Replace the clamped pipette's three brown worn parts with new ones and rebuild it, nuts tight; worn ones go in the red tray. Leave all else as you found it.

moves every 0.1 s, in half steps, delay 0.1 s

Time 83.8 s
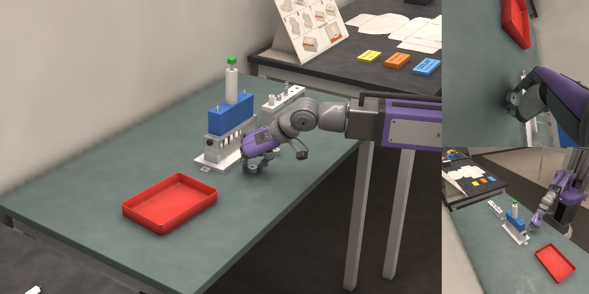C528 R520707604494588547401500487007t515528622i515568623m507532570r492529565l483531556e575661582

Rt500492500i500507500m500500504r500500503l500499504
Rt500488500i500510500m500501506r500499505l499500509
Rm500503512r499502509l499500507
Rm500503508l499501509
Rm499503509r499501504
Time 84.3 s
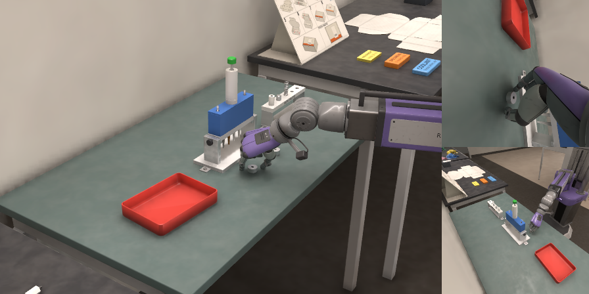C528 R520707604494588547401500487024t515517622i515578623m507534579r492529572l482531563e575661582

Rm499502506r500501503l500502506
Rr500501503l500501502
Rl500501502
Rm500500501l500500502
R501494502
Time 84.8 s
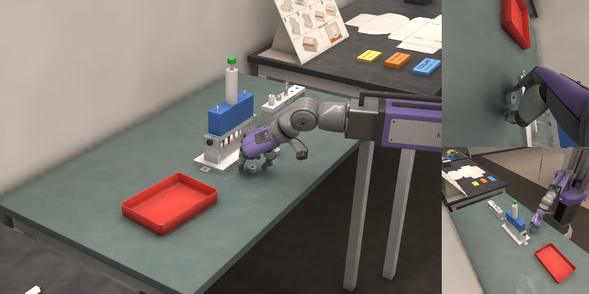C528 R520707604494588547401500487027t515516622i515579623m506536586r492531578l482532569e575661582

R501476502498502501500
R500452504494504501500
R498422508486508504500
R496402516477514504500
R494394522472520507500
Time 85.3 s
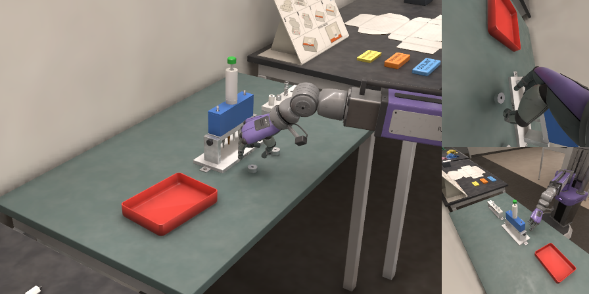C528 R519693605494592539400497492027t515516622i515579623m506536586r492531578l482532570e574649585

R493394523470522508500
R493396523469522507500
R494400522469522507500
R494406522470522508500
R494406525468522509500
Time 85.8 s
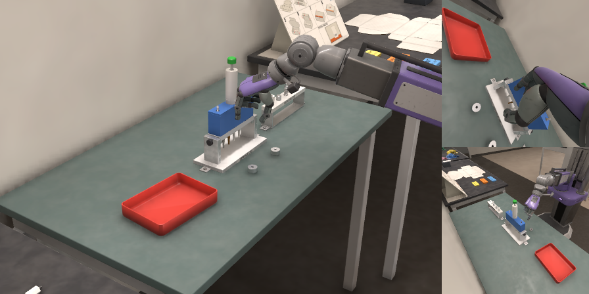C528 R517668610493599514401491513027t515516622i515579623m506536586r492531578l482532570e571627595

R494410525469522507500
R493410527469522507500
R493410527469522507500
R492410530468522509500
R490410534468520509500
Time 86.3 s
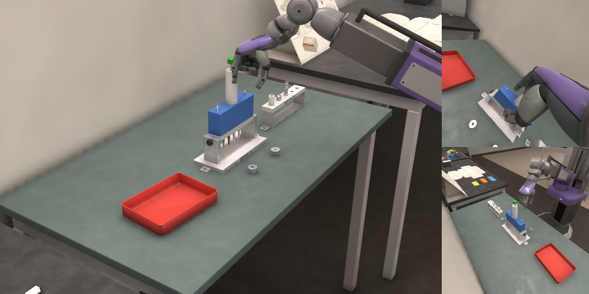C528 R514645615487599488407492535027t515516622i515579623m506536586r492531578l482532570e569608606

R487412540470520508500
R480422553469522507500
R474446566469522507500
R472500567472520507500
R478554557476518507500
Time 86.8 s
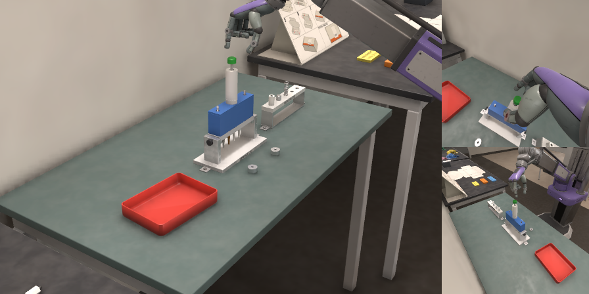C528 R508630628477591466415498552027t515516622i515579623m506536586r492531578l482532570e565597623

R487586533484510505500
R498588513495504503500
R503574501
R504552500
R503526501
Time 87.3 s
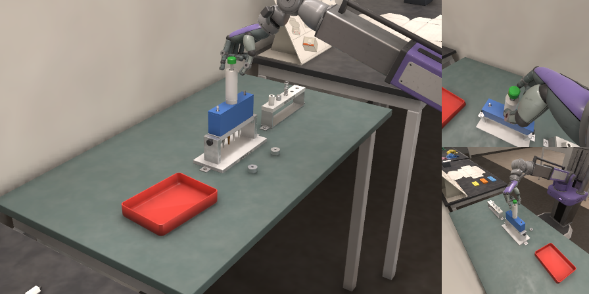C528 R506650632474588461417500556027t515516622i515579623m506536586r492531578l482532570e565615627

hold
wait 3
Rt500501500i500497500
Rt500504500i500494500
Rt500508500i500491500
Rt500510500i500489500
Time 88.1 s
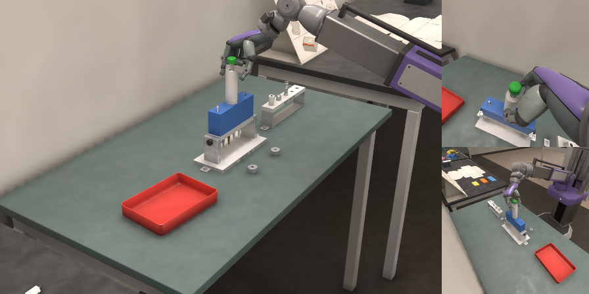C528 R506651632474588461417500556023t515518622i516575623m506536586r492531578l482532570e565616627

Ri500491500
Rt500507500i500497500
Rt500500499i500497500
Rt501506498i501491499m500499498r500499497l501500498
Rt501512496i502484497m500498496r500499496l502499496
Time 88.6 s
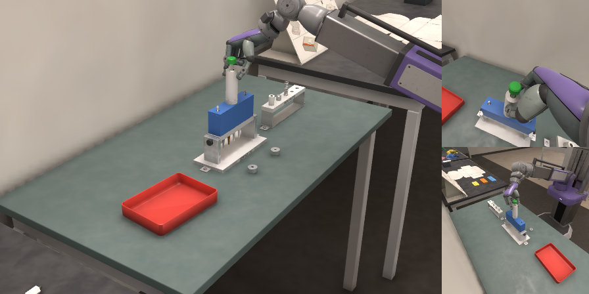C528 R506651632474588461417500556013t515525622i515569623m506536586r492531578l482532570e565616627

Rt502515495i502484496r500499496
R504496500t501518495i502482496m501498496r500499496l502500496
R504478500m501498496r500499496l502500496
R503458501t502517495m500499496r500499496
R503438501m500499496r500499496l501499496
